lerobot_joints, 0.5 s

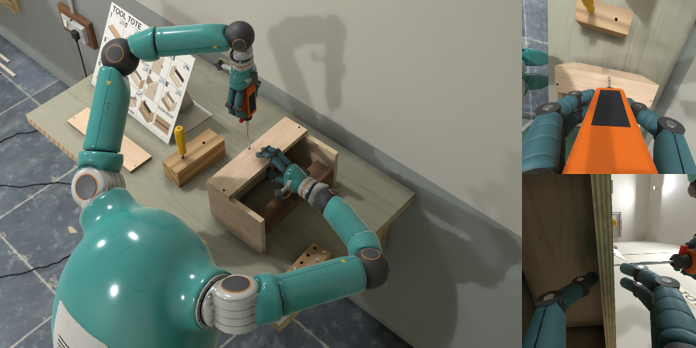R joints 94 51 -85 92 24 34 53, 507 96 159, -3 100 2, -1 -2 100, 31, tips 0 -25 145, 12 23 147, -12 23 147. L joints 152 61 -105 83 -52 94 58, 505 153 329, 1 -1 -100, 99 16 1, 35, tips 0 27 145, 12 -25 146, -12 -26 146. Torso joints 417. Base. Camera -421 -826 1605, 46 46 -76, 68 -73 -3
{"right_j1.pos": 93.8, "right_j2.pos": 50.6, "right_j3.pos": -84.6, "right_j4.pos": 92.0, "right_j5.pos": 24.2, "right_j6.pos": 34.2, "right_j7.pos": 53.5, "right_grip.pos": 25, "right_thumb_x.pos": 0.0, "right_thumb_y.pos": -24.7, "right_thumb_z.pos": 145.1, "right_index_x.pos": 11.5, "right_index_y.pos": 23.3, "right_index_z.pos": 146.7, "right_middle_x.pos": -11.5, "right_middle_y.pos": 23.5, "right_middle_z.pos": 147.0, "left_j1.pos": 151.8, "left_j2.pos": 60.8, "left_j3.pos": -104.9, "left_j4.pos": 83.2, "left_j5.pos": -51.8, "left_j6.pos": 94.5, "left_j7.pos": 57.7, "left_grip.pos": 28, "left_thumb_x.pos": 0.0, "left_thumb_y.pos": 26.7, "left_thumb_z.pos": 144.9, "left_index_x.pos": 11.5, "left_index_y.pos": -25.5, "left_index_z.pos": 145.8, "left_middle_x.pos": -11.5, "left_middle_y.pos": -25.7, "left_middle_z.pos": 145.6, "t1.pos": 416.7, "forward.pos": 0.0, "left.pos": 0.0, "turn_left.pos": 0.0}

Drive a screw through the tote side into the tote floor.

{"right_j1.pos": 93.7, "right_j2.pos": 50.7, "right_j3.pos": -84.6, "right_j4.pos": 92.0, "right_j5.pos": 24.2, "right_j6.pos": 34.2, "right_j7.pos": 53.5, "right_grip.pos": 25, "right_thumb_x.pos": 0.0, "right_thumb_y.pos": -24.8, "right_thumb_z.pos": 144.8, "right_index_x.pos": 11.5, "right_index_y.pos": 23.4, "right_index_z.pos": 146.6, "right_middle_x.pos": -11.5, "right_middle_y.pos": 23.4, "right_middle_z.pos": 147.0, "left_j1.pos": 151.3, "left_j2.pos": 61.0, "left_j3.pos": -104.9, "left_j4.pos": 84.1, "left_j5.pos": -52.1, "left_j6.pos": 93.6, "left_j7.pos": 58.0, "left_grip.pos": 16, "left_thumb_x.pos": 0.0, "left_thumb_y.pos": -8.7, "left_thumb_z.pos": 128.7, "left_index_x.pos": 11.5, "left_index_y.pos": 2.6, "left_index_z.pos": 135.5, "left_middle_x.pos": -11.5, "left_middle_y.pos": 4.4, "left_middle_z.pos": 133.5, "t1.pos": 416.8, "forward.pos": -0.1, "left.pos": 0.0, "turn_left.pos": 0.0}
